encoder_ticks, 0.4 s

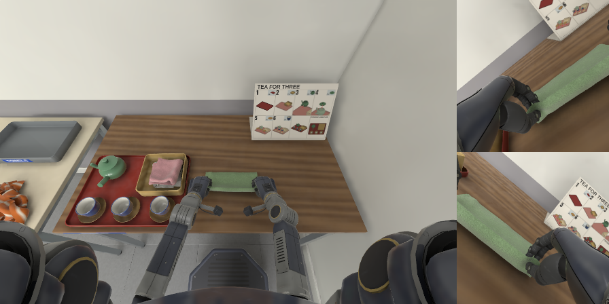R joints 38 -26 -30 97 21 -27 -38, 415 -125 47, 27 9 -96, 95 12 28, 1, tips 15 43 122, 24 59 125, 6 58 125, -10 43 56, -22 42 51. L joints 8 -20 -20 96 -11 -23 10, 416 92 49, 28 -10 -95, -95 11 -29, 2, tips 17 -43 122, 24 -60 125, 6 -59 124, -10 -43 56, -22 -42 51. Torso joints 714. Base. Head 0 54. Camera 104 0 765, 58 0 -81, 0 -100 0
2485,1757,1710,3154,2287,1743,1612,1,15,43,122,24,59,125,6,58,125,-10,43,56,-22,42,51,2139,1819,1821,3142,1920,1785,2157,2,17,-43,122,24,-60,125,6,-59,124,-10,-43,56,-22,-42,51,714,0,0,2048,2047,2668

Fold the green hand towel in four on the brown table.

2329,1728,1828,3135,2421,1845,1528,0,19,64,112,21,46,120,5,47,119,-10,43,56,-22,42,51,2152,1758,1827,3123,1887,1892,2160,0,18,-65,112,22,-47,120,6,-48,119,-10,-44,56,-21,-42,51,714,0,0,2048,2047,2668
